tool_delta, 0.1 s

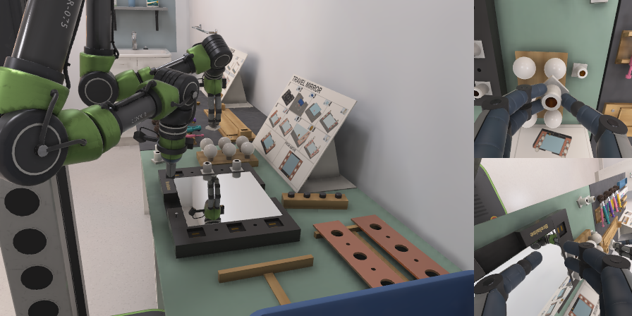R -149 374 907, -12 69 72, 2 -72 69, 27, tips 0 -23 145, 12 22 147, -12 22 146. L -69 360 1244, 0 100 1, -21 -1 98, 16, tips 0 17 145, 12 -16 146, -12 -16 147. Base. Camera 505, 1 37 93, 100 -3 0

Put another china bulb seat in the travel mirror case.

R500500500500500500500t500500500i500500500m500500500 L552432499501500538486t500485494i500511496m500513495 B500500500
